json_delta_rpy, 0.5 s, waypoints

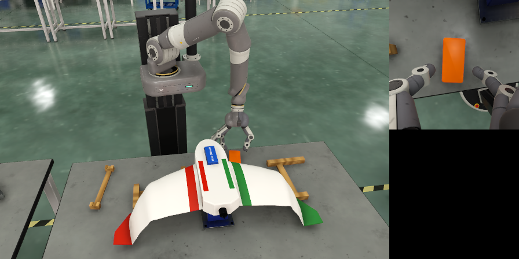R 303 283 75, 35 -12 -93, -31 -95 1, 73, tips 0 -49 176, 30 124 157, 0 47 178, -30 125 157. Base. Camera 1331 -142 981, -79 17 -59, 23 97 -2

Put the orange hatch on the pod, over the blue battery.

{"arm": {"position": {"x": 19.0, "y": -5.8, "z": -48.0}, "rotation": {"roll": 0.1, "pitch": -0.1, "yaw": 0.0}, "thumb": {"thumb_x": 0.0, "thumb_y": -0.5, "thumb_z": 0.0}, "index": {"index_x": 0.0, "index_y": 0.1, "index_z": -0.1}, "middle": {"middle_x": 0.0, "middle_y": 0.4, "middle_z": 0.0}, "ring": {"ring_x": 0.0, "ring_y": 0.1, "ring_z": 0.2}}}
